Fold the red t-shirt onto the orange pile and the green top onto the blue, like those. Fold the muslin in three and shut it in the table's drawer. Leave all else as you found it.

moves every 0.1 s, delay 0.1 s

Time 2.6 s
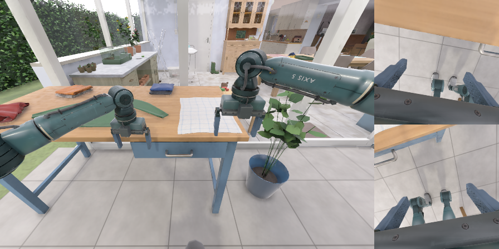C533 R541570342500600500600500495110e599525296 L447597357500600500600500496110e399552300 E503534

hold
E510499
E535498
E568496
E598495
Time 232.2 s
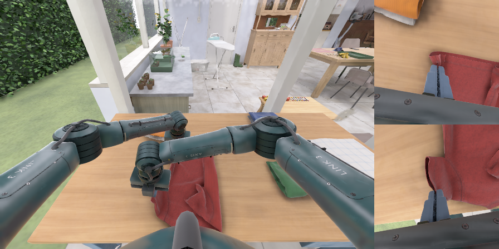C539 R474622307487599502599513495003e556556312 L489633368493597521599509494002e437560310 E500539

R520487499500500504500 L507494500502500503500
R521489499500500504500 L507495500502500503500
R522491499501500504500 L507497499501500503500
R523492499501501504500 L507497499501500503500
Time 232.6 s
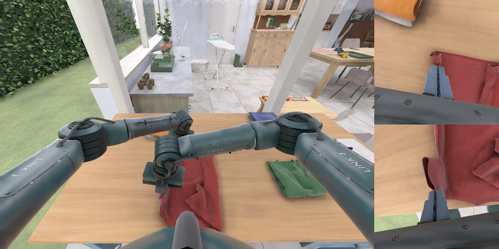C539 R483617307480598502598520495003e570554311 L492631368488597523599513495002e441559311 E500539

R523494498500501504500 L508497500501501503500
R524496498500500504500 L508497500501501503500e511495501
R524498499500499504500 L507498500501500503500e511495501
R523499499500500504500 L508499500502500503500
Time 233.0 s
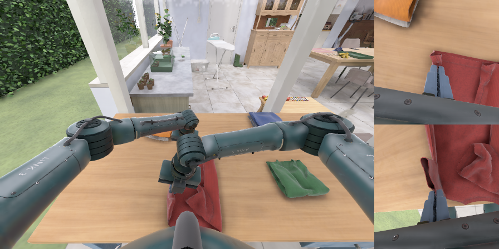C539 R493614306474597503596526495003e583553308 L495629368484596525598518494002e446557311 E500539

R523501498501500504500 L508500500502500503500
R523503498501500504500 L507500499501500503500
R523506499500500504500 L507501499501500503500
R522507499500500504500 L507501500
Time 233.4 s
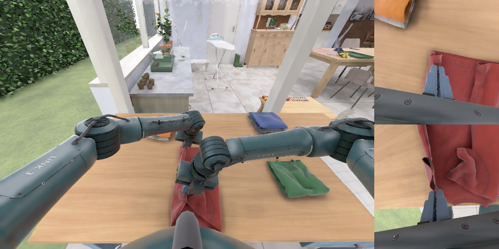C539 R503615305468595504595532495002e597554302 L498629368480594527597522495002e451557311 E500539

R520509499500500505500 L507502500501500503500
R519510498501500505500 L506502500502501503500
R519512499501500504500 L506503499502501503500
R517513499500500504500 L506504500501500503500
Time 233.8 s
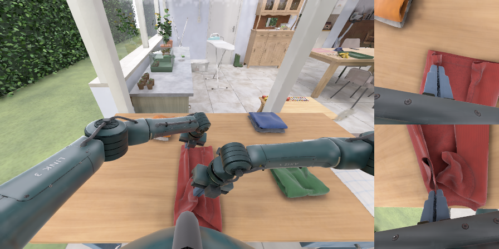C539 R512619305461592505592539495002e608556294 L501630368477593529596526494002e455558310 E500539

R515515499500500504500 L505505500501500503500
R514516499501500504500 L504505500501500503500
R512517500501501504500 L503505500502500503500
R511519500501501505500 L504506500502500503500
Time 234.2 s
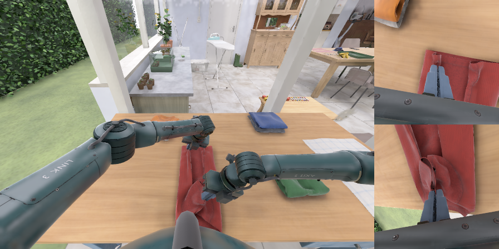C539 R518625304456590505590544496002e614559287 L503632368472591531595531495002e461560309 E500539

R509522500500500505500 L503508500501500503500
R507521499500500504500 L502509500501501502500
R503513500 L501506500
hold
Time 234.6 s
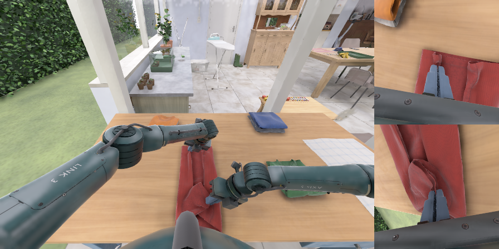C539 R522634304451587506587550495002e617562282 L504635368470589533594534495002e464562308 E500539

R500500500
hold
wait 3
R502500500500500500510 L501499500500499501510
R504499500500500500520 L502499500500499501520
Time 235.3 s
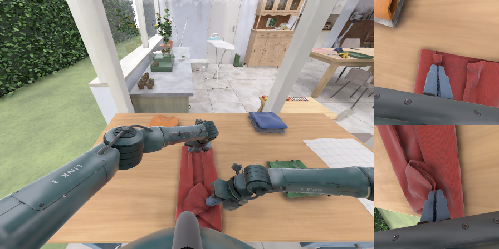C539 R522634304451587506587550495002e617562282 L504635368470589533594534495002e465562308 E500539

R506498500 L504498499500500500500
R507496500500500501516 L504497499500501500516
R510493499 L505493500
R512489499 L506488500500500500500
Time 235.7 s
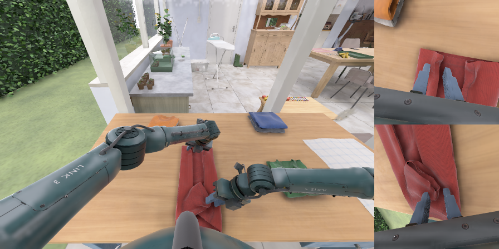C539 R525633304450586506586550495030e620560279 L506634367469589533594534495030e466561307 E500539

R514479499 L503476500
R514472500500501499500e512480489 L497467498500501500500
R512479499497506499500 L490475491499507499500
R511491498494512499503 L485490482497513498503e456487510
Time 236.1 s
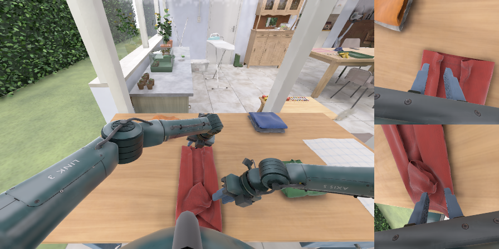C539 R530624304450587507586550493030e625553274 L506624367470589533594534493030e459555311 E500539

R510498498493515499500 L483499477497516498500e454491507
R510499499494516499500 L483500475497517499500e456493503
R511499499494516499500 L484499475496517499500e459494500
R511498498493516499500 L484499476496517498500e461495498
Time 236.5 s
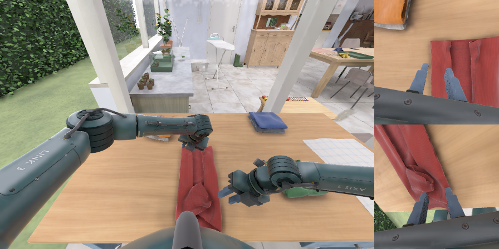C539 R535622303454588509583547470033e627552270 L499622357481591536590531469033e440552312 E500539

R510498498493516498500 L484499476496517498500e464493497
R510499498494516498503 L484499476497517498503e465494495
R510499498494516499500 L484499475497517498500
R510498498493516499503 L484499475496517499503
